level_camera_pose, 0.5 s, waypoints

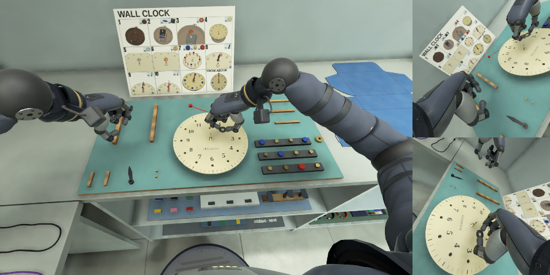R 49 434 352, 0 100 0, -96 0 29, 7, tips 18 30 107, 18 61 108, 7 44 65, -10 42 59, -21 41 53. L -220 378 305, 0 100 0, -36 0 -93, 11, tips 17 -29 107, 18 -65 108, 7 -44 74, -10 -41 66, -21 -39 60. Camera 518, 0 80 60, 100 0 0
R512608338500600500404500529007t500500500i500500500m500500500r500500500l500500500 L445595326500600500464500407011t500500500i500500500m500500500r500500500l500500500

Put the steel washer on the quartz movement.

R503608336500600500404500528004t500501499i501496498 L445595326500600500464500407010t501500500
